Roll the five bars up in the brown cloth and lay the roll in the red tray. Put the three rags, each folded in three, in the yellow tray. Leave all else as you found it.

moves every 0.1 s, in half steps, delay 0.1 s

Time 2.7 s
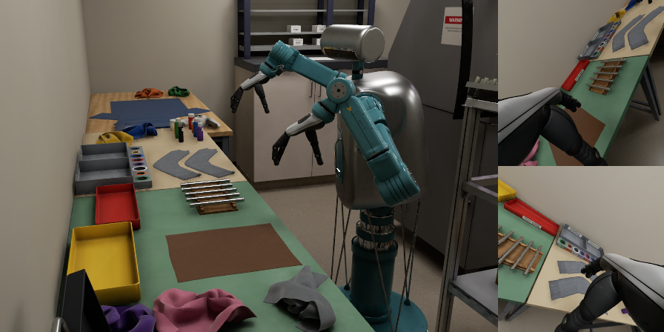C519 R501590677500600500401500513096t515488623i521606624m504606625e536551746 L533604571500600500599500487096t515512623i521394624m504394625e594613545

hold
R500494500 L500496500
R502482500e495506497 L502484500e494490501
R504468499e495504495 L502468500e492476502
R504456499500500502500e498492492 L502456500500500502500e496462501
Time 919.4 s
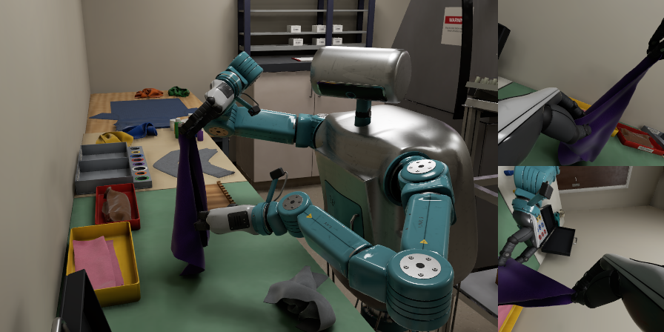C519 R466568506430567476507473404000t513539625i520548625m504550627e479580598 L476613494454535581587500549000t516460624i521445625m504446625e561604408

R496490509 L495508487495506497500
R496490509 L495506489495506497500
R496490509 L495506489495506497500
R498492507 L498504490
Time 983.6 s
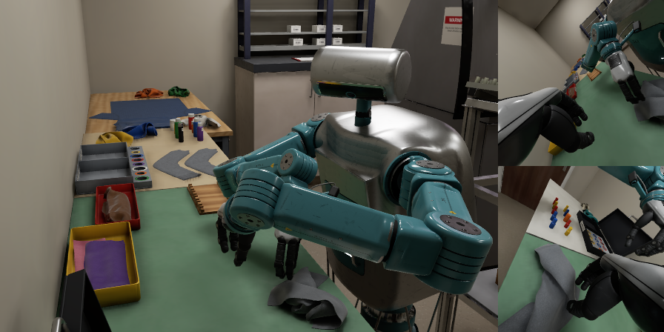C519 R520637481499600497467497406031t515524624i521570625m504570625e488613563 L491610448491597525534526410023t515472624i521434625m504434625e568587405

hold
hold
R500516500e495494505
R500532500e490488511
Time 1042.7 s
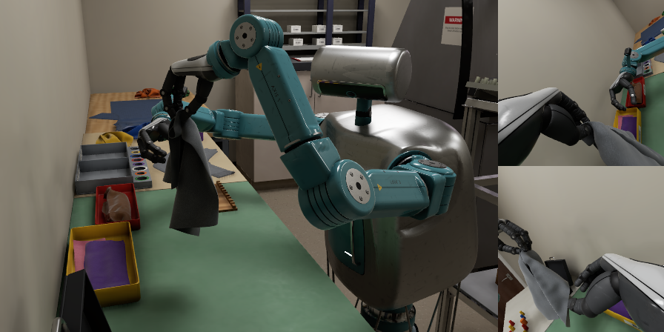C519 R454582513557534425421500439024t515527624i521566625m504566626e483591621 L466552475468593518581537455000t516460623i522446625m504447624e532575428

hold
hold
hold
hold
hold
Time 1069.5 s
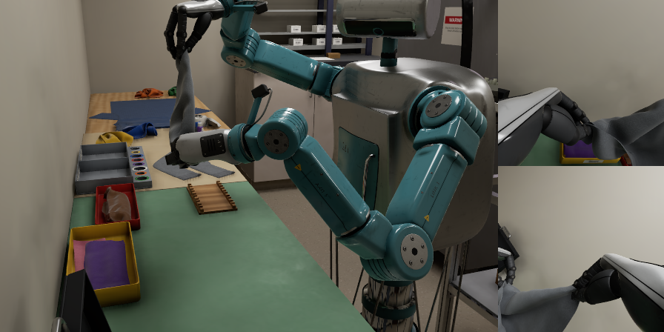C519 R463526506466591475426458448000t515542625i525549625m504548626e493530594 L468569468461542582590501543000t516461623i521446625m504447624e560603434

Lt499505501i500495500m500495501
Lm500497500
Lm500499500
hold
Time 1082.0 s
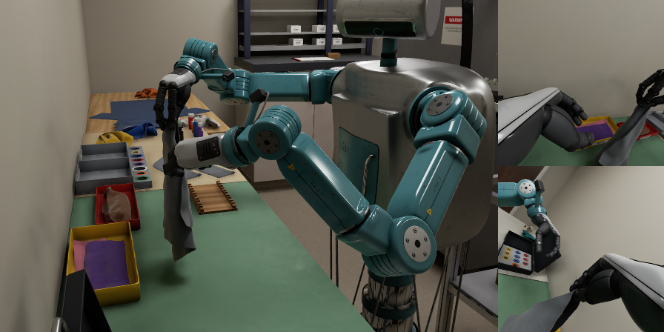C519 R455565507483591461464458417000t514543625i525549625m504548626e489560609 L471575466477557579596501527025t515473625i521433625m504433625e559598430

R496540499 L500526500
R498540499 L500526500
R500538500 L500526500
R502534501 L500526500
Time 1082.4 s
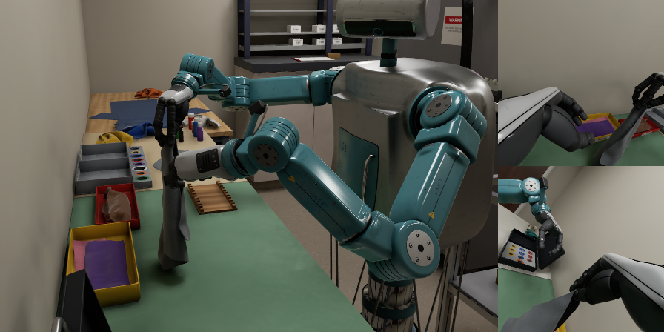C519 R455574506484591461465458416000t514543625i525549625m504548626e490565610 L471581466478557579596500527025t515473625i521433625m504433625e561601431

R509528504 L500522500
R517520504 L500518500
R524514507 L500516500
R529510508 L500516500
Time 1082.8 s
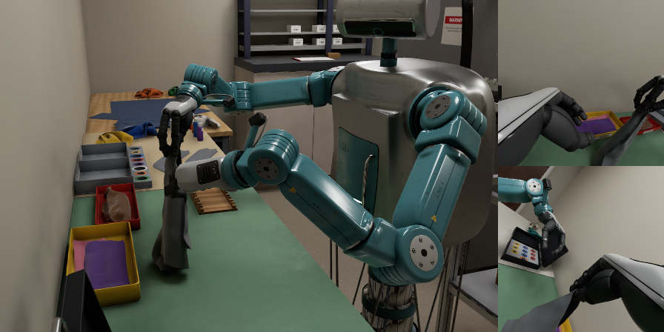C519 R457579507484591461465458416000t514543625i525549625m504548626e491569612 L471585466478557579596500527025t515473625i521433625m504433625e563603431

R529508508e504500518 L500514500
R529508508 L500514500
R529508508 L502512500
R529510509 L504512501
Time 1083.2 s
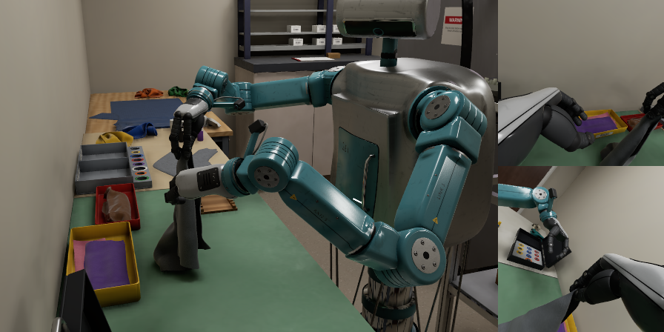C519 R463581509484591461465458416000t514543625i525549625m504548626e492570615 L471588466478557579596500527025t515473625i521433625m504433625e564605432

R529510508 L504512501
R526510506 L504512501
R526510506 L506510501
R525510508 L507510502
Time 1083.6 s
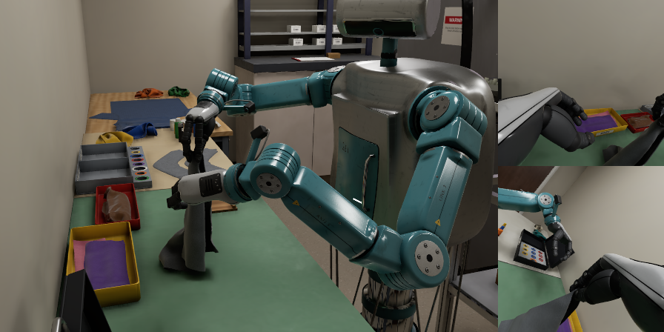C519 R469583510484591461465458416000t514543625i525549625m504548626e493572618 L472591466478557579596500527025t515473625i521433625m504433625e566606432

R524510507 L507508502
R520508506 L504508501
R513506503
R507504502 L502504501
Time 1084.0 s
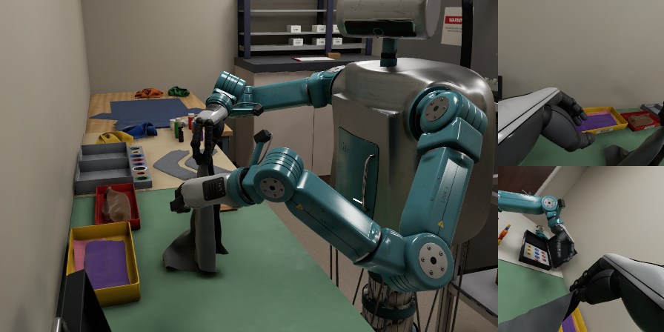C519 R474585512484591461465458416000t514543625i525549625m504548626e494573620 L473593466478557579596500527025t515473625i521433625m504433625e568607432

hold
hold
hold
R500500500
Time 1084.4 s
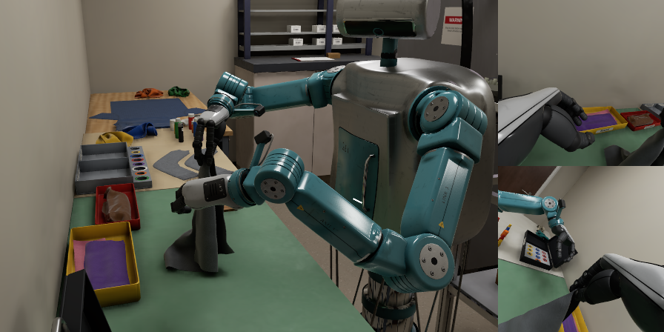C519 R475586512484591461465458416000t514543625i525549625m504548626e494574621 L474593467478557579596500527025t515473625i521433625m504433625e568607432

hold
hold
hold
hold
hold
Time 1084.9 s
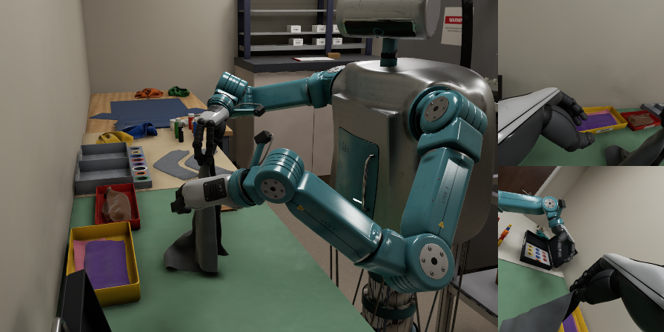C519 R475586512484591461465458416000t514543625i525549625m504548626e494574621 L474593467478557579596500527025t515473625i521433625m504433625e568607432

hold
hold
hold
hold
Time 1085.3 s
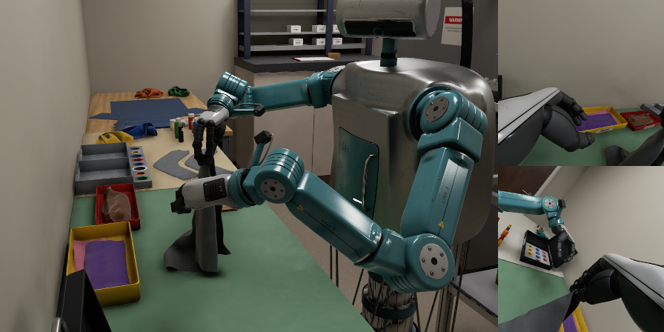C519 R475586512484591461465458416000t514543625i525549625m504548626e494574621 L474593467478557579596500527025t515473625i521433625m504433625e568607432

hold
hold
hold
hold
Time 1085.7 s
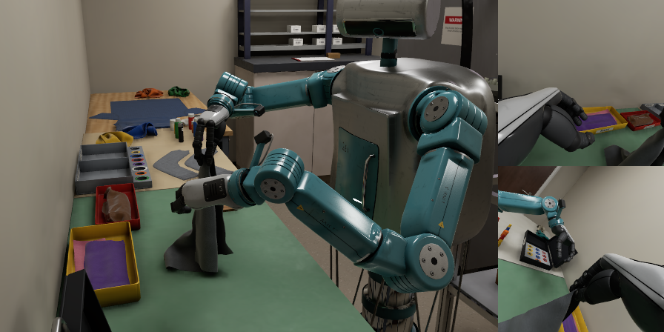C519 R475586512484591461465458416000t514543625i525549625m504548626e494574621 L474593467478557579596500527025t515473625i521433625m504433625e568607432

hold
hold
hold
hold
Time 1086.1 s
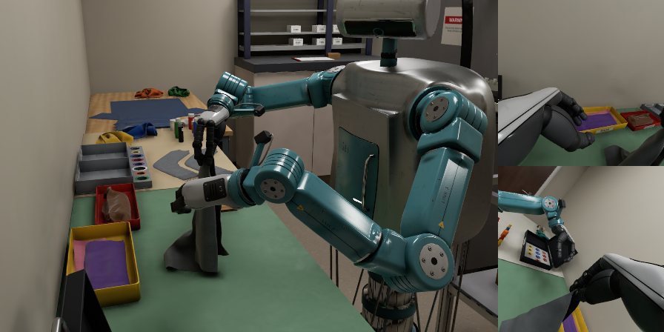C519 R475586512484591461465458416000t514543625i525549625m504548626e494574621 L474593467478557579596500527025t515473625i521433625m504433625e568607432

hold
hold
hold
hold
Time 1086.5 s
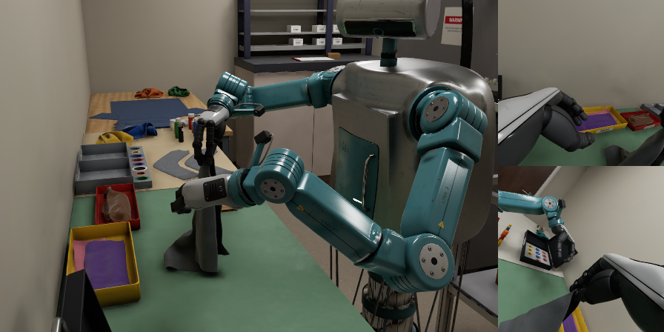C519 R475586512484591461465458416000t514543625i525549625m504548626e494574621 L474593467478557579596500527025t515473625i521433625m504433625e568607432

hold
hold
hold
hold
hold
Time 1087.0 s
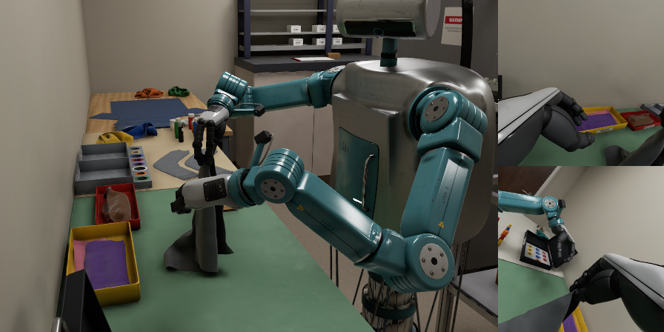C519 R475586512484591461465458416000t514543625i525549625m504548626e494574621 L474593467478557579596500527025t515473625i521433625m504433625e568607432

hold
hold
hold
hold
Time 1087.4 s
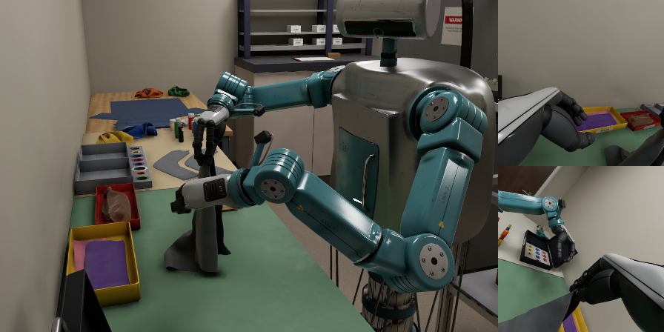C519 R475586512484591461465458416000t514543625i525549625m504548626e494574621 L474593467478557579596500527025t515473625i521433625m504433625e568607432

hold
hold
hold
hold
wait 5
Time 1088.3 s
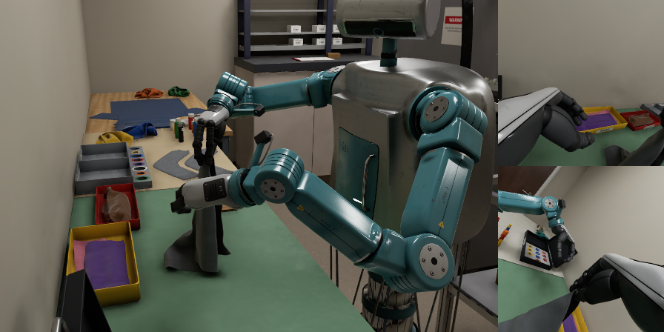C519 R475586512484591461465458416000t514543625i525549625m504548626e494574621 L474593467478557579596500527025t515473625i521433625m504433625e568607432

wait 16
R502500500 L505506503502498500500
R504500501 L510516508503494497500
R507500502 L525534519506488492500
R509502504 L538554530509484487500
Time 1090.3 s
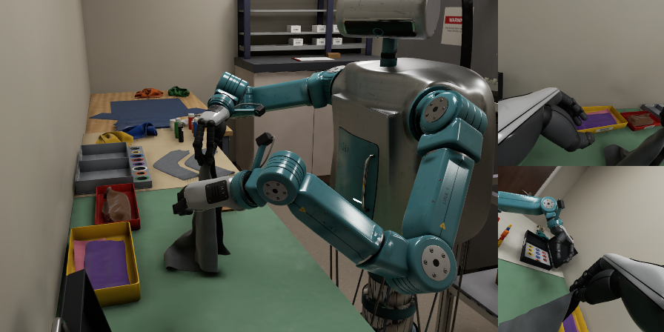C519 R475586512484591461465458416000t514543625i525549625m504548626e494574621 L475595467477557579596499529025t515473625i521433625m504433625e570609433

R513502503 L548566538513480485500
R515502503 L551570539513476485500
R513500503 L547568540513478485500
R511500504 L540562540511480487500
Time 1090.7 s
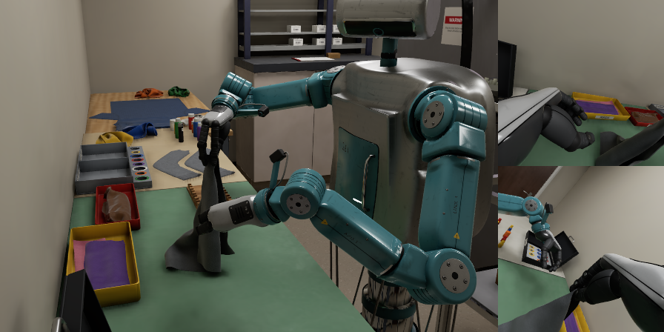C519 R477586513484591461465458416000t514543625i525549625m504548626e495574621 L484608475471553580590487542025t515473625i521433625m504433625e582618438

R509502502 L532556538509484487500
R507502502 L525548537510486489500
R507502502 L523544536508488490500
R507502502 L521540534506488490500
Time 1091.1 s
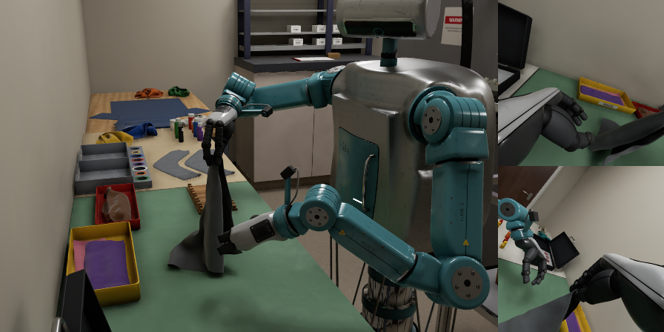C519 R479586513484591461465458416000t514543625i525549625m504548626e495575622 L491620483465549580582475552025t515473625i521433625m504433625e592625447

R507502502 L518538531506488492500
R504500501 L517532529506490492500
R504500501 L513522520503494495500
L507512511501496498500
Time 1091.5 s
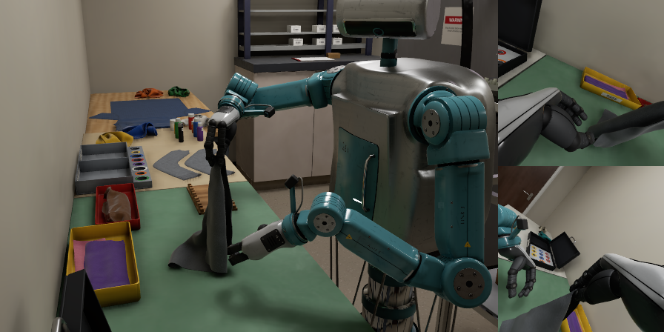C519 R481587514484591461465458416000t514543625i525549625m504548626e495575623 L495627490461547579575468557025t515473625i521433625m504433625e598629455

L501506504
hold
hold
hold
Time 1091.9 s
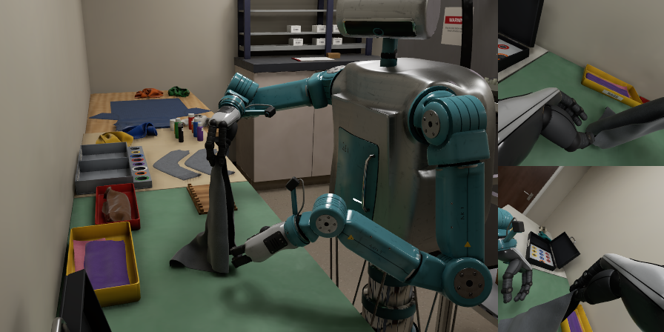C519 R481587514484591461465458416000t514543625i525549625m504548626e495575623 L496629491460547578574466558025t515473625i521433625m504433625e600629457

hold
hold
hold
hold
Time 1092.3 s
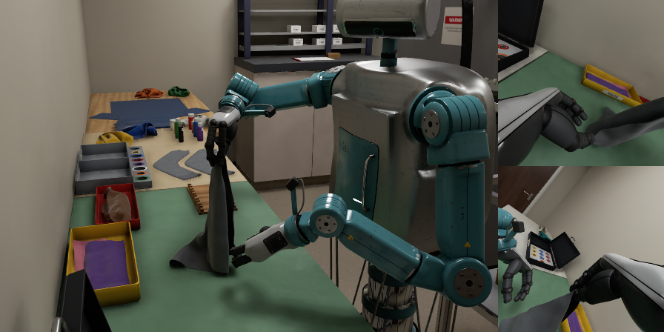C519 R481587514484591461465458416000t514543625i525549625m504548626e495575623 L496629491460547578574466558025t515473625i521433625m504433625e599629457

hold
hold
hold
hold
hold
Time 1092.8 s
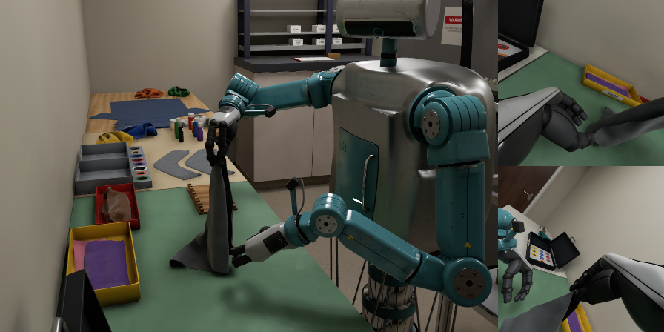C519 R481587514484591461465458416000t514543625i525549625m504548626e495575623 L496629491460547578574466558025t515473625i521433625m504433625e599629457

hold
hold
hold
hold
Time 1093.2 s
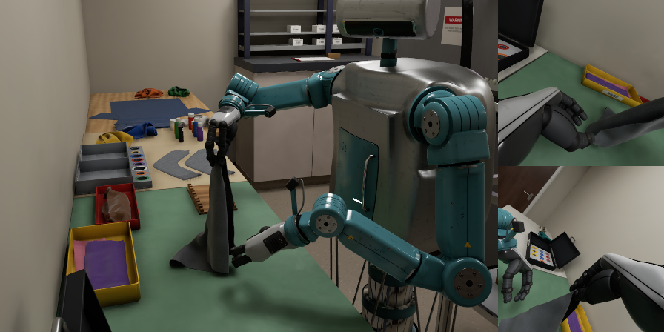C519 R481587514484591461465458416000t514543625i525549625m504548626e495575623 L496629491460547578574466558025t515473625i521433625m504433625e599629457

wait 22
L499502502
L497504505
L495508512
L492512518
L489514523
